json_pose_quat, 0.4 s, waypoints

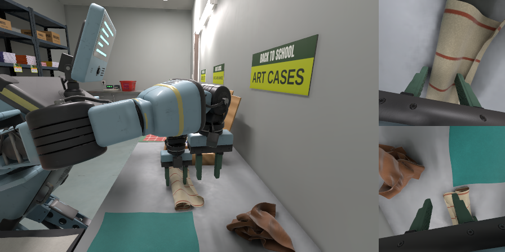R 612 -259 143, 0 6 -100, -99 -12 -1, 40. L 524 -74 18, 0 1 -100, 99 14 0, 54. Base. Camera 524 -751 398, 7 97 -23, 100 -6 2
{"right": {"position": [0.612, -0.259, 0.143], "rotation": [0.022, -0.749, 0.662, 0.018], "gripper": 0.040}, "left": {"position": [0.524, -0.074, 0.018], "rotation": [0.002, -0.655, -0.755, -0.004], "gripper": 0.054}, "base": [0.000, 0.000, 0.000]}

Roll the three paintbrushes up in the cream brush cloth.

{"left": {"position": [0.524, -0.074, 0.016], "rotation": [0.001, -0.656, -0.755, -0.004]}}
